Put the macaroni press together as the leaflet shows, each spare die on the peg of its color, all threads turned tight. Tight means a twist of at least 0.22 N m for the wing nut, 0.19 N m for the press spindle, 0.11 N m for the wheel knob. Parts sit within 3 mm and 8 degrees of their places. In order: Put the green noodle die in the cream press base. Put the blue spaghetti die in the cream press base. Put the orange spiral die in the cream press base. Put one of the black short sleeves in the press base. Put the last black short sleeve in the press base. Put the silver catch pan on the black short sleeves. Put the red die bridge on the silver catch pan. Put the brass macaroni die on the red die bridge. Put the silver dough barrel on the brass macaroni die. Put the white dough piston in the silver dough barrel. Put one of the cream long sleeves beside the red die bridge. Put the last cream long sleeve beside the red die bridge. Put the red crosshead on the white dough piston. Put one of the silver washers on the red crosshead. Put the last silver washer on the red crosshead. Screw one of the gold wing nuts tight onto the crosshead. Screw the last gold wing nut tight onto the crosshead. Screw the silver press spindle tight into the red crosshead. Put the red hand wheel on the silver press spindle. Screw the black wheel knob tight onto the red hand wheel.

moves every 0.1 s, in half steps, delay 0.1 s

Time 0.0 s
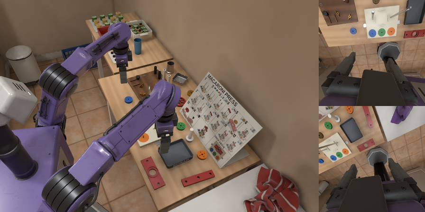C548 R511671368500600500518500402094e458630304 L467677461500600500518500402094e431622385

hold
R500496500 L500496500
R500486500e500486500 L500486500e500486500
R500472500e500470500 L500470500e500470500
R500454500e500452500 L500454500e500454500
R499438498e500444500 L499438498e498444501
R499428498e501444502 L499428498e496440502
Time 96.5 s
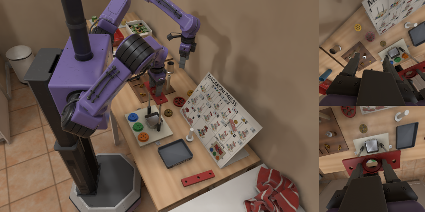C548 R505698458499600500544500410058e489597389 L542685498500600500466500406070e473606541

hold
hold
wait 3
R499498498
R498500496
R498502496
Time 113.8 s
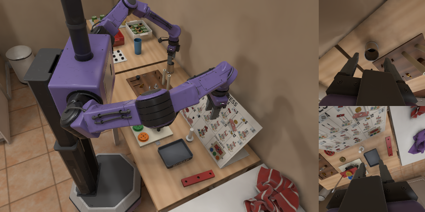C548 R565685411500600500523500403040e504615355 L533739578499600500467500406075e464639561

L500500500
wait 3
L500500500
hold
hold
L498520501
L498538501499500498500
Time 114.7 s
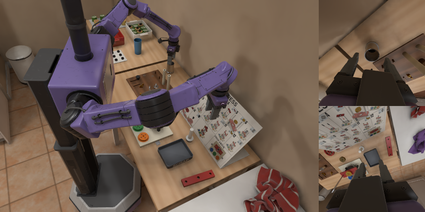C548 R564685411500600500523500403040e504615355 L533739578500600501467500406075e464639561

L496548500
L498542501
L500534500
L500528500
L499526498
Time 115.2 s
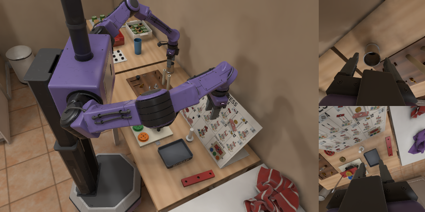C548 R565685411500600500523500403040e504615355 L532747578500600500467500406075e467641561

L500526500
hold
L500512500
hold
hold
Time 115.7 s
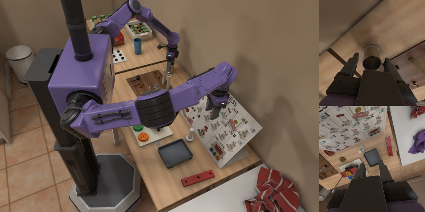C548 R565685411500600500523500403040e504615355 L532751578500600500467500406075e469643560

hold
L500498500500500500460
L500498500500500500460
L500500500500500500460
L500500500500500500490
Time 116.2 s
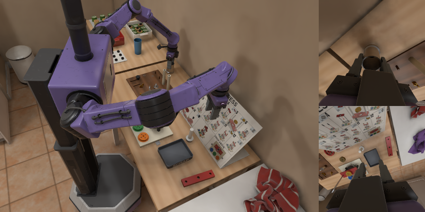C548 R565685411500600500523500403040e504615355 L532751578500600500467500406050e469643560

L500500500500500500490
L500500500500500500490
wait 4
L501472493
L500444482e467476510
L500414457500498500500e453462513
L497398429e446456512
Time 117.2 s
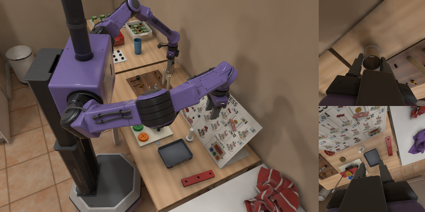C548 R565685412500600500523500403040e504615355 L533747577501600500467500406051e468642560

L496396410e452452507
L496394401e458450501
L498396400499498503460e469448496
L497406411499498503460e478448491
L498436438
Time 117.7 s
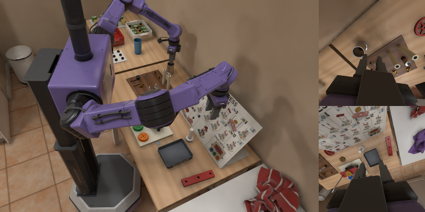C548 R564685411500600500523500403040e504615355 L532729562501600500468501405029e459633562

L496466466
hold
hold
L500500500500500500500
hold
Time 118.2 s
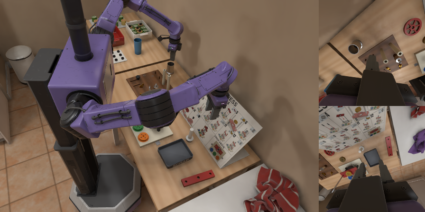C548 R565685411500600500523500403040e504615355 L532721554500600500468500405000e457628561

hold
hold
L500514518500500500540
L500530540500500500540
L501550567500502500540
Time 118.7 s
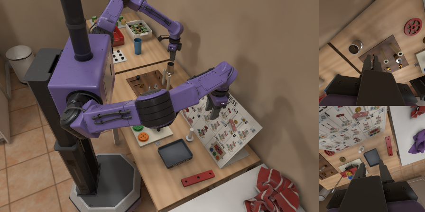C548 R564685411500600500523500403040e504615355 L532721554500600500468500405009e457628561

L502562582500502500536
L500568592
L501570589500502500500
L500564574
L501556554
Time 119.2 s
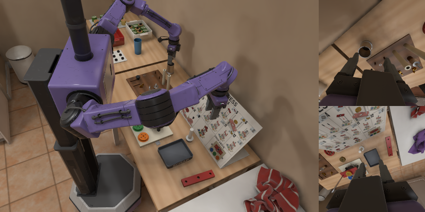C548 R565685411500600500523500403040e504615355 L532733571500600500467500406075e460635562

L500538531
hold
L500508504
hold
hold
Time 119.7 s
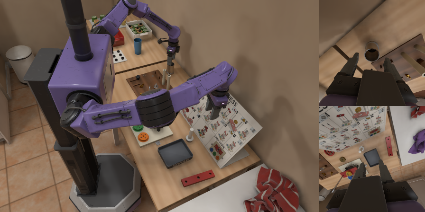C548 R565685411500600500523500403040e504615355 L532740576500600500467500406075e464638561

hold
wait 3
L502518499
L502536499e514518497
L502546499
L500542500
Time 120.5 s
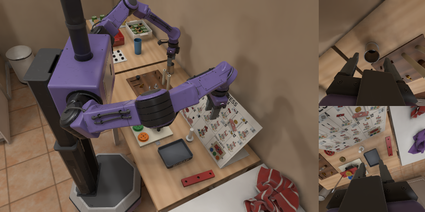C548 R564685411500600500523500403040e504615355 L532742576500600500467500406075e465639561

L500532500
L500526500
L500524500
L499524498
L500518500
